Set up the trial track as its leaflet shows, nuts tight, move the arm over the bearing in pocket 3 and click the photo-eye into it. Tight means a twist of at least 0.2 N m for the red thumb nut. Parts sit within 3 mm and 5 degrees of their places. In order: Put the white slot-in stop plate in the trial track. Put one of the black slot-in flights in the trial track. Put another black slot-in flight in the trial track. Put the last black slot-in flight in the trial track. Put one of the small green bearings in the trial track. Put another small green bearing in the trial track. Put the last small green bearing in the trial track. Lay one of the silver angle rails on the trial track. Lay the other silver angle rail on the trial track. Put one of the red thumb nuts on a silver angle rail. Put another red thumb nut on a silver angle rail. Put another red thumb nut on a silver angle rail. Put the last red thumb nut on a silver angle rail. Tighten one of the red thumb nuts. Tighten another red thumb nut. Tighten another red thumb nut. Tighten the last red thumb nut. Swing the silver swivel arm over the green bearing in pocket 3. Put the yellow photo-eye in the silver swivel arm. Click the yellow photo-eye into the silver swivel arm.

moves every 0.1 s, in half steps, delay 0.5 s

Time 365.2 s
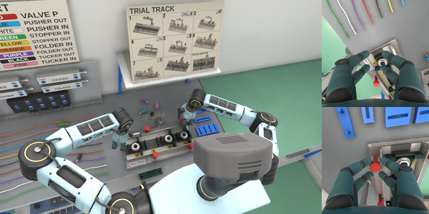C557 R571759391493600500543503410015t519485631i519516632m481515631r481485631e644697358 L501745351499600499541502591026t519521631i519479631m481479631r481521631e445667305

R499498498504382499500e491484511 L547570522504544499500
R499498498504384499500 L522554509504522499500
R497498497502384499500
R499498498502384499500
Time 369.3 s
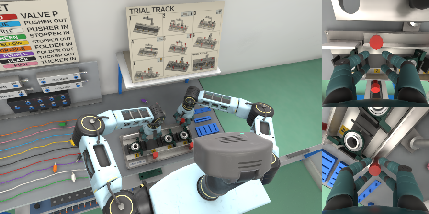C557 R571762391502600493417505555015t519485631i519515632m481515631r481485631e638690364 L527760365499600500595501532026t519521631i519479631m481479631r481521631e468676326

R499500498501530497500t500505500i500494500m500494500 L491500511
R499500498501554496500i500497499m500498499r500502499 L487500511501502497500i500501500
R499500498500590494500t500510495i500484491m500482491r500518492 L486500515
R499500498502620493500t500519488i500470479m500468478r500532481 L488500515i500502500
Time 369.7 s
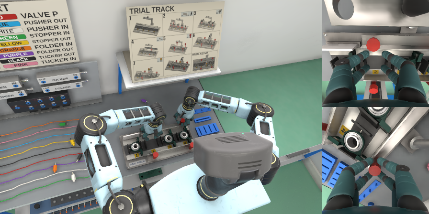C557 R571762391502600494418505557003t519490631i519509632m481510632r481488632e638690364 L529761368499600499595501532027t519521631i519478631m481479631r481521631e471677327

R499498496503640491500t500527481i500461468m500460468r500539470 L492498515i500503500
R499496496503650491500r500536472 L495498516i500504499
R497496497505652490500t499525483 L499498515i500506499
R497496497505654490500 L501498515
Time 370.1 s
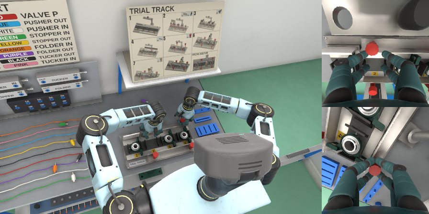C557 R571762392502600493441507581000t519494631i519505631m481506631r481492630e638691364 L527761370500600500595500531029t519521631i519476631m481479631r481521631e470678327

R497496497504654488500 L504498513i500508498
R497496497503654489500 L504498511
R497496497503654489500m500463470 L482500502i500509498
R497496497505654490500 L463498491i500510498
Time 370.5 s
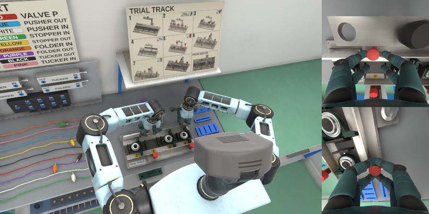C557 R571762392502600493519506598000t519495630i519505630m481504630r481495629e638692363 L527761373500600499595500531030t519521631i519475632m481479631r481521631e471678327

R497496497505654490500e496506499 L465498484i500510498
R497496497504654488500 L480498485i500502499
R497496497503656489500 L497500486i500497500
R497496497503656489500 L506500485i500495501
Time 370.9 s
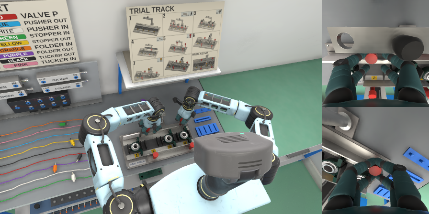C557 R571762392502600493581502559000t519495629i519505630m481505630r481495629e638695362 L527761374500600499595500531029t519521631i519476632m481479631r481521631e472678328

R497496497503654491500 L509500482t500497500
R497496497503654491500 L508500478
R497496497503654491500 L505500477t499496499
R497496499503654489500 L503500478t499496499
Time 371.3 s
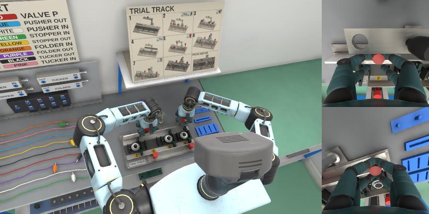C557 R571762391502600494598497478000t519495629i519505630m481504630r481495629e638696361 L523760373500600500595499531024t519523631i519483630m481479631r481521631e468677326

R497496499504654488500 L499500477t499495499
R497496499504654488500 L495500478
R497496499504654488500 L491500480t500495499
R497496499503656489500 L489500480
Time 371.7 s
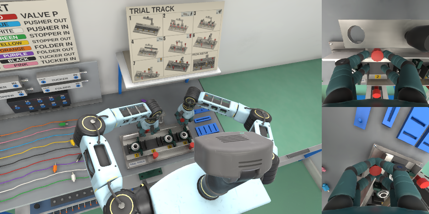C557 R571762391501600493537493408000t519495630i519505630m481504630r481495629e638698360 L525761371500600500595500531027t519523631i519479631m481479631r481521631e468677326

R497496499503656489500 Lt500494499
R497496499503654489500
R497496497503654489500
R497496497503646491500
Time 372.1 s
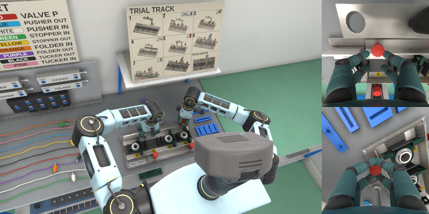C557 R571762391502600494465495407000t519495630i519505630m481504630r481495629e638701359 L525761368500600500595499530027t518523631i519479631m481479631r481521631e467677325

R497496497502608493500
Lt501495498
hold
Rt499523486i500465473m500466474r500532476
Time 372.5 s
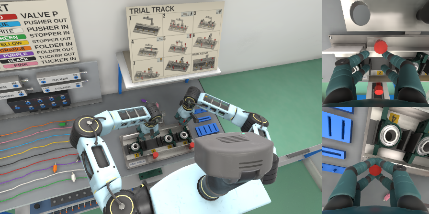C557 R571762391502600493403500476000t519495630i519505630m481504630r481495629e637704358 L524761367501600500595499530026t518521631i519479631m481479631r481521631e466677325

Rt499517490i500472481m500472481r500526483
hold
R499496496500498500500t500515492i500474484m500475484r500523486 L507498502
R499496496500494500500t500506496i500487492m500488492r500511493 L530500509
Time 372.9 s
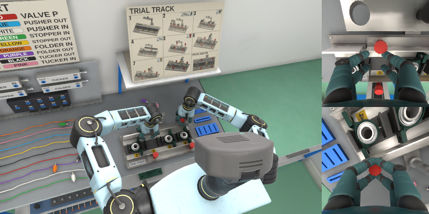C557 R571762392502600494401502512000t519495630i519505630m481504630r481495629e637706357 L524761366500600500595500530025t518521631i519479631m481479631r481521631e466677325

R499496496499464503500t499495500i500504499m500504499r500497500 L538500513
R499496498497420505500t499491501i500510500m500510501r500492501 L525500513
R499496498496378508500i500509501 L507500508t500502501
R499498498497354509500t500494501i500508501m500509501r500493501 L494498508t500504501
R499500498497344509500i500503501m500504501r500496501 L489500510t500504501
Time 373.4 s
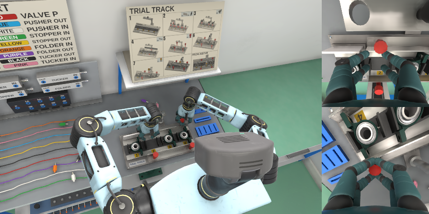C557 R571762392502600494401502512000t519495630i519505631m481504630r481494630e637706357 L525761367500600500595500530024t518520630i519479631m481479631r481521631e467677326

R499500498497342509500t500499500m500501500r500499500 L488500515i500503500
R499498498497340509500 L491500516i500504499
R501498497497340509500t500501500 L493498517
R501498497496340512500 L497498516i500505499
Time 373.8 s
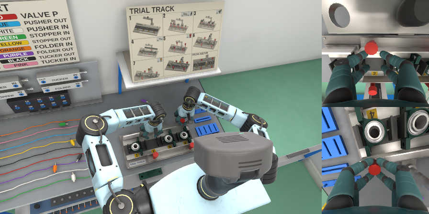C557 R571762391502600493405500468010t518486631i519513631m481512631r481487631e637704358 L528761369500600500595500531025t519518630i519477631m481479631r481521631e470678327

R501498497496340512500 L501498516i500506499
R502500499496340512500 L505498515
R499500498497340511500 L507498515i500507498
R500498500497340511500 L496498508i500508498
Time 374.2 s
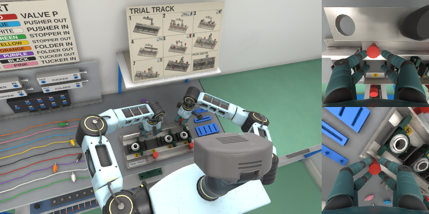C557 R571762391502600494464495407014t519485631i519515631m481515631r481485631e637701359 L527761371500600500595500531028t519521631i519476632m481479631r481521631e470678327

R501498497497340509500 L471500495i500509498
R501498497497340509500 L464500487i500509498
R499498496497340511500 L473498484
R497498497496340512500 L493498485i500498500
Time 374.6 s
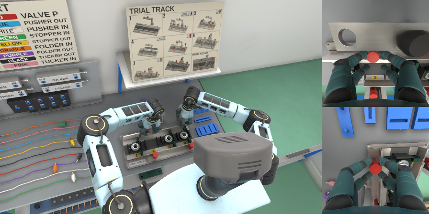C557 R571762391502600493559494419013t519486631i519515631m481515631r481485631e638698361 L527761374500600500595500531029t519521631i519476632m481479631r481521631e472679328

R499498498496340512500 L504500486i500495501
R501498497495340510500 L509500484t499497500
R501498497497340511500 L508500480
R499498496497340511500 L508498478t499497499
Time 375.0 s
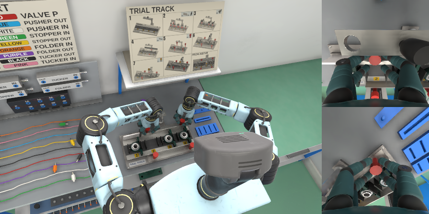C557 R571762391502600494600497495013t519486631i519515631m481515631r481485631e638696362 L523761373501600500595499531022t519522631i519484630m481479631r481521631e469678326

R499498496497340511500 L503498478t499496499
R499498496497340511500 L501498478
R499498496495340510500 L497500478t500495499
R499498498495340510500 L493500479t500495499
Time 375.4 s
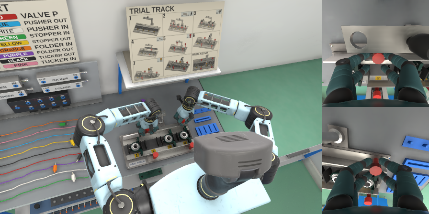C557 R571762392502600493575503567013t519486631i519515631m481515631r481485631e638694362 L524761372500600500595500531027t519523632i519480631m481479631r481521631e468678326

R499498498497340509500 L491500480
R499498498497366509500 L490500482t500494499
R497498497498412507500
hold
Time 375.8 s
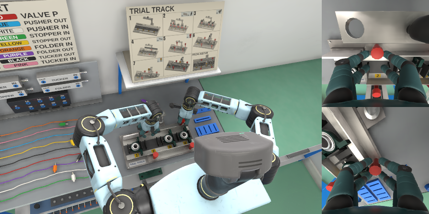C557 R571762391502600494484507599013t519486631i519515631m481515631r481485631e638692363 L525761369500600500595500531027t518523631i519479631m481479631r481521631e468678326

R497498499500484500500
hold
Lt500496498
hold
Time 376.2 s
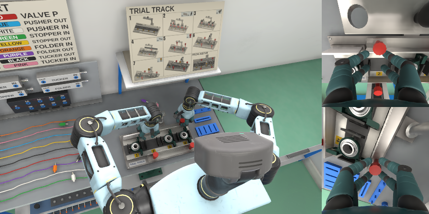C557 R571762391502600493423506564013t519486631i519515631m481515631r481485631e638690363 L524761367501600500595499530026t518522631i519479631m481479631r481521631e466678325

Rt500504500i500494499m500495500r500504500 L500498500
R499498496500502500500 L519500506t501496499
R499498496500504500500t500504500i500495500r500504500 L538500513
R499500496500508500500t500504500i500496500m500495500r500504500 L534500514
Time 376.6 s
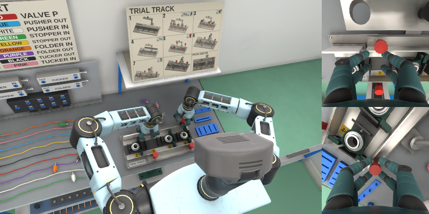C557 R571762392502600493416505554013t519486631i519515631m481515631r481485631e638690364 L524761366501600500595499530025t518521631i519479631m481479631r481521631e466678325

R499500498500514500500t500504500i500496500m500500501r500499500 L516498511t500501500
R499500498501532497500t500505500i500495500m500501500 L499498509t500503501
R499498496503554495500t500504498i500493497m500492496r500508497 L491498509t500504501
R499500498502590493500t500513492i500479487m500476487r500523488 L487500513i500503499
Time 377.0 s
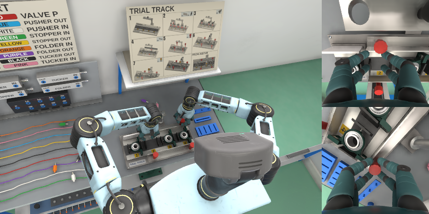C557 R571762391502600493417505555004t519490631i519510631m481511631r481488631e638690364 L526761367500600500595500531022t519518630i519479631m481479631r481521631e468678326

R499500498504620492500t500521486i500468477m500465477r500534478 L490500514i500504499
R499498498503640491500t500524483i500465471m500463471r500536472e497506499 L492500515
R499496496503650491500m500466472r500534473 L494498515i500505499
R497496497503652491500m500466473r500534474 L499498515i500506499
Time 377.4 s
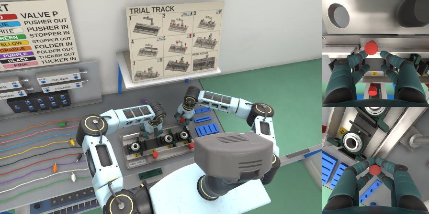C557 R571762391502600493423506564000t519493631i519507631m481511632r481488631e638691364 L528761369500600500595500531026t519519630i519476631m481479631r481521631e470678327

R497496497505654490500t500500502i500500502m500500502r500500502 L501498516i500507499
R497496497504654488500 L505498515i500508499
R497496497504654488500r500502501 L504498511
R497500499504654488500t499508496i500486493m500486493r500513494 L484500501i500510498
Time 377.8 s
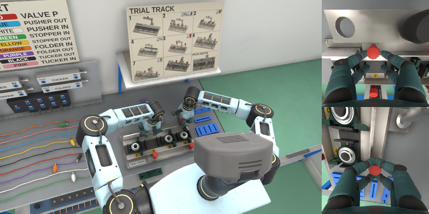C557 R571762392502600493477507597000t519495629i519504629m481504629r481494629e638692363 L527761371500600500595500531029t519521631i519476631m481479631r481521631e470679327

R499500498505654490500t499519489i500471481m500469481r500528482 L463500489
R499500498505654490500t500528481i500461467m500459466r500538468 L465500484i500509497
R499498498505654490500t500527482m500460467r500537469 L482498485i500502499
R499498498503654489500i500462468 L500498487i500497500
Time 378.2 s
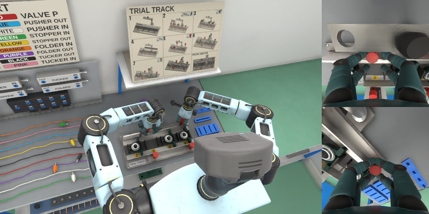C557 R571762391502600493558504581000t519493631i519506631m481507632r481493631e638694362 L527761374500600500595500531030t519521631i519475632m481479631r481521631e472679328

R499498498503654489500 L508500485i500495501
R499498496503656489500 L509500482t499496499
R499498496504656488500e496506499 L508500480t499496500
R499498496504654488500 L506500479e503492503
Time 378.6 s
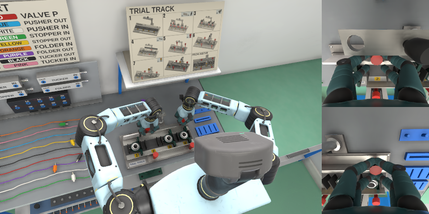C557 R571762392502600494600498499000t519495630i519504631m481505631r481496630e638696361 L523761373501600500595499531023t519524631i519484630m481479631r481521631e468678326

R499498496504654488500 L501498478t499495499e501492502
R499498496505654490500 L499498477
R497498497505654490500 L495498478t499495498
R497498497504654488500 L493500479
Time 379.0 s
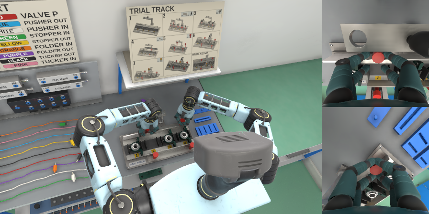C557 R571762392502600493565494424000t519495630i519504631m481505631r481496630e638698361 L524761372500600500595500531027t519523631i519480631m481479631r481521631e468678326

R497498497503654489500 L489500480t500494499
R497498497503654489500
R497498497503656489500 Lt501495499
R497498497503656489500
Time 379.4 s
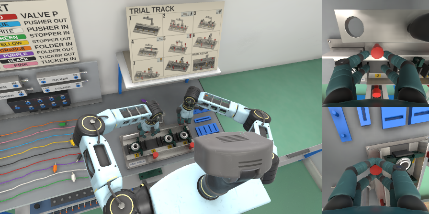C557 R571762392502600494485494401000t519495630i519504631m481505631r481496630e638699360 L525761369500600500595500531027t518523631i519480631m481479631r481521631e468677326

R497498497503648489500
R497498497502606493500 L495500497
R497498497501560496500
hold
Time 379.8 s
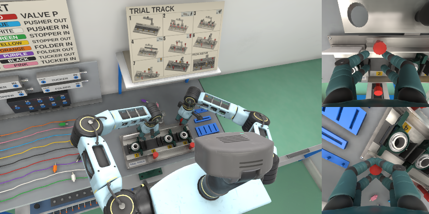C557 R571762392502600494415498447000t519495630i519504631m481505631r481496630e638702359 L524761367501600500595499530025t518521631i519480631m481479631r481521631e466677325

Lt501496499
hold
hold
R497498497500494500500t500523485i500465472m500464472r500533474 L519500506
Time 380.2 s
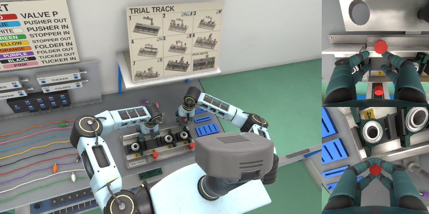C557 R571762391502600494400503509000t519495630i519504631m481505631r481496630e637705357 L524761366500600500595500530025t518521631i519480631m481479631r481521631e466677325

R497498497498482501500t500511493i500481487m500480486r500518488 L538500513
R497498497497442505500t499496500i500502498m500501498r500498499 L534500514
R497498497496396508500t499491501i500510500m500509500r500490501 L516500511t500501500
R497496497497362509500m500509501 L498498507t500503500
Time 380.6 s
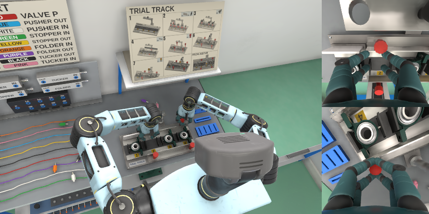C557 R571762391502600494401503513000t519495630i519504631m481505631r481496630e637705357 L524761366501600500595500530025t519521631i519480631m481479631r481521631e466677325

R499498498497346509500t500494501i500509501m500509501 L491498509t499503501
R499500498497342509500m500504501r500495501 L487500513i500503500
R500500500495340510500i500502500r500498500 L490500514
R500498500495340510500r500499500 L492500515t500501500i500504500
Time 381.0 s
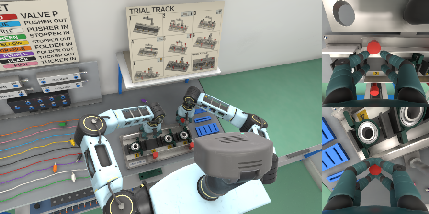C557 R571762392502600493400502497000t519492630i519506630m481506630r481493630e637704358 L529761368500600499595500531023t519517630i519478631m481479631r481521631e471678327

R501498497495340510500i500499500r500501500 L495498516
R501498497497340511500 L499498517i500506499
R501498497497340511500 L501498516
R501498497497340511500 L505500515i500507498
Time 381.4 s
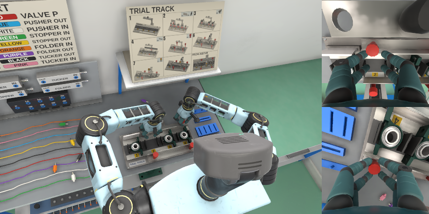C557 R571762391502600494444496417014t519485631i519515631m481515631r481485631e637701359 L527761370500600500595500531028t518520631i519476632m481479631r481521631e470678327

R499498498496340512500 L504500511i500508498
R499500498495340510500 L484500501
R499498498496340512500 L465498491i500509498
R499498498497340511500 L468498485i500508498
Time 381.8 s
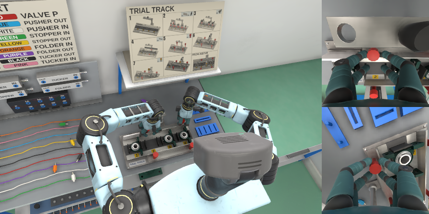C557 R571762391502600493519493402013t519485631i519515631m481515631r481485631e638698360 L526761373500600500595500531029t518521631i519476632m481479631r481521631e471678328

R499498498497340511500 L482498485i500501500
R501498496497340511500 L499498485i500497501
R501498497497340511500 L508500485i500496501
R501498497497340511500 L509500482t500497499
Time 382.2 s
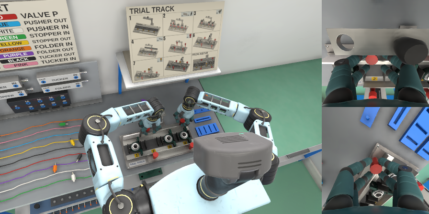C557 R571762391502600493588495453013t519485631i519514631m481515631r481486631e638696361 L526761374500600500595500531026t518521631i519479631m481479631r481521631e471678327

R499498498497340509500 L508500480t500496499i500498500
R499498496497340509500 L506498479
R499498496495340510500 L501498478t499496499i500499500
R499498496495340510500 L499500477t499495499
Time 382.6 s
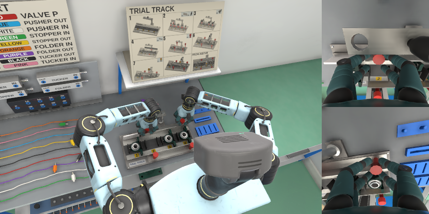C557 R571762391502600493592501539013t519485631i519514631m481515631r481486631e638694362 L523761373501600500595499531025t519524631i519482631m481479631r481521631e469678326

R499498498496340512500 L495500478
R499498498497340511500 L493500479
R499498496497348509500 L489500480t500494499
R497498497498388507500
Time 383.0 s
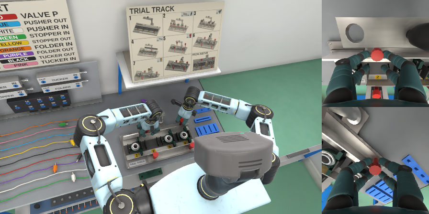C557 R571762392502600494528505596013t519485631i519514631m481515631r481486631e638692363 L525761371500600500595500531027t519523631i519480631m481479631r481521631e468678326

Lt500494499
L494498496
R497500499500492500500
hold
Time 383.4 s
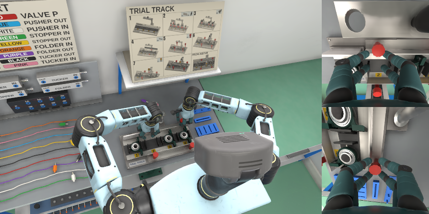C557 R571762391502600494443506582013t519485631i519514631m481515631r481486631e638690363 L525761368500600500595500530027t518523631i519479631m481479631r481521631e467677325

R499498498 Lt501495499
hold
Rt500505500i500496500m500494500r500505500 L509500501
R499498496500502500500 L530500509
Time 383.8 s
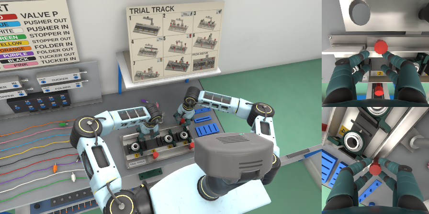C557 R571762391502600494417505555013t519485631i519514631m481515631r481486631e638690364 L524761366501600500595500530026t518521631i519479631m481479631r481521631e466677325

R497500499500506500500t500505500i500496500m500494499r500505500 L539500515
R499500498500508500500t500505500i500496500m500494499 L526498515
R499500498499522498500t500505500i500496500m500494499r500501499 L508498510t500502500
R499498496501540497500t500505500i500496500m500495500 L494498508t500504501
R499498496503572495500i500495501 L489500510
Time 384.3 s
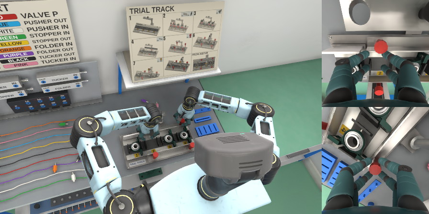C557 R571762391502600494417505555009t519488631i519513631m481512632r481488631e638690364 L525761367500600500595500530024t518520631i519479631m481479631r481521631e467678326

R499498498504606492500t500506497i500492496m500491495r500509496 L487500513i500504499
R499500498503632491500t500516491i500477486m500475485r500525487 L490500514
R499498496503646491500t500525483i500466473m500464472r500537474 L492498515i500505499
R499498496503652491500t499526481i500464470m500463469r500537471 L497498516
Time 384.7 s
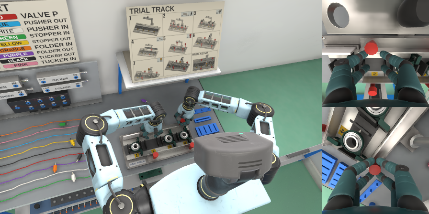C557 R571762392502600493421505561000t519493631i519509631m481508632r481490631e638690364 L529761369500600499595500531025t519518631i519476632m481479631r481521631e470678327

R497496497503654491500m500464470r500536472 L501498516i500506499
R497496497505654490500t500525483 L503498516i500507499
R497496497505654490500t500525483e496506499 L507500515i500508498
R497496497504654488500 L494500506i500509498
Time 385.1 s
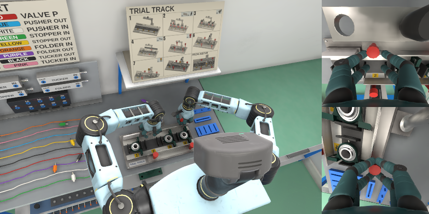C557 R571762392502600493477507597000t519496630i519505630m481504630r481494630e638692363 L527761371500600500595500531028t519520631i519476632m481479631r481521631e470678327

R497496499503654489500 L471500495i500510498
R497496499503654489500 L461498485i500510497
R497496497504654488500 L473498484i500507498
R497496497504654488500 L491498486i500498500
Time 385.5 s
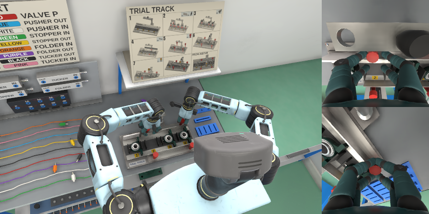C557 R571762391502600494558504581000t519496630i519505630m481505630r481495629e638694362 L527761374500600500595500531029t519520631i519475632m481479631r481521631e472679328

R497496497505654490500 L504500486i500495501
R499496498503654491500 L507500483
R499496496503654489500 L508500480t499497499i500497501
R497496497503656489500 L506500479
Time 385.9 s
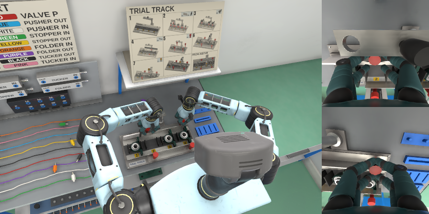C557 R571762391502600493598500520000t519496630i519505630m481505630r481495630e638695362 L523761374500600500595500531021t519521632i519484630m481479631r481521631e469678326

R497496497503656489500 L503500478t499496498
R497496497504654488500 L501500477
R497496497504654488500 L497500478t499495498
R497496497504654488500 L493498479
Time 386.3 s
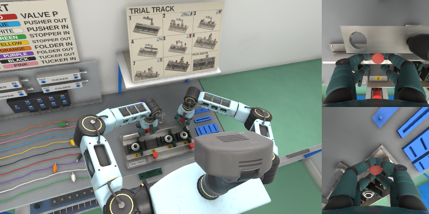C557 R571762392502600494580495440000t519496630i519505630m481505630r481495629e638697361 L524761372500600500595500531027t519523632i519480630m481479631r481521631e468678326

R497496497503654489500 L491498480
R497496497503654491500 L490498482t500495499
R497496497503654491500
R497496497504654488500e494512496
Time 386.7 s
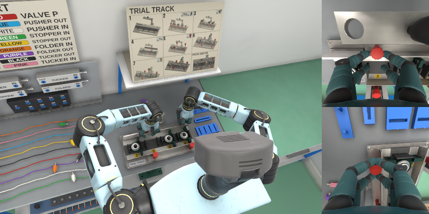C557 R571762392502600493496494400000t519496630i519505630m481504630r481495629e638700360 L525761369500600500595500531027t518523631i519479631m481479631r481521631e468678326

R497496497503654489500 Lt501495500
R497496497503630491500 L495500497
R497496497502584493500
hold
